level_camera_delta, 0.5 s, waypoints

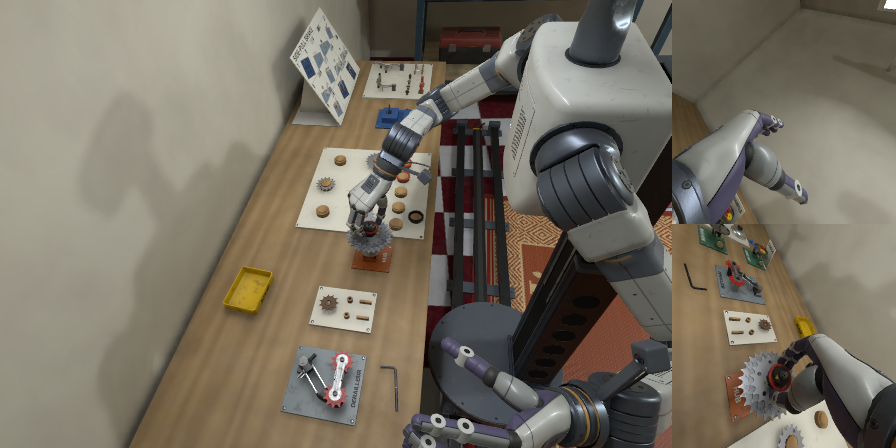R 12 772 687, -3 100 -3, -82 -4 -57, 39, tips 15 19 124, 23 74 126, 6 73 125, -10 41 63, -21 39 56. L 67 442 167, -86 -14 49, 42 35 84, 96, tips 15 12 123, 21 -106 124, 4 -106 125, -13 -107 122, -28 -104 102. Base. Camera 890, -7 74 67, 100 9 0

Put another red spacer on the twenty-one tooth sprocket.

R501501499500500500485t500505499i500497500m500497499r500500500l500500500 L500500500 B500500500
